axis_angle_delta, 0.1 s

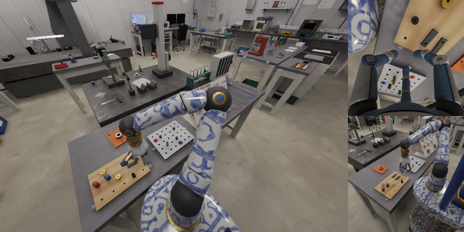R 340 47 108, 0 -1 -100, 100 -4 0, 40, tips 0 -28 146, 24 14 146, -24 14 146. Base. Camera 5 100 685, 57 -45 -68, -62 -79 0

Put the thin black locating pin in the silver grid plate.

position: -0.8 5.0 -0.6; rotation: 0.83 0.39 -0.41 1.2; gripper: 4.0; thumb: 0.0 0.0 0.0; index: 0.0 0.0 0.0; middle: 0.0 0.0 -0.1
base: 0.0 0.0 0.0
